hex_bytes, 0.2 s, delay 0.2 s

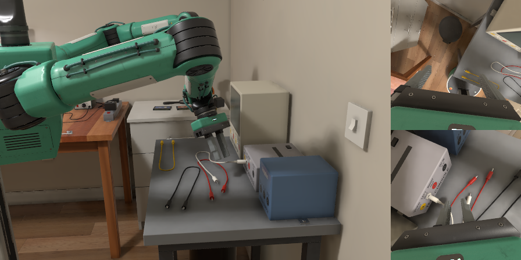R 70 395 989, 32 87 -36, -76 1 -65, 24. L -27 218 1420, 0 100 0, 33 0 -94, 110. Base. Camera 470, -1 30 95, 100 2 0

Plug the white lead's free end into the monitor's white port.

7DE86B82C71E80298DC7D8017FC801800800800000800800800
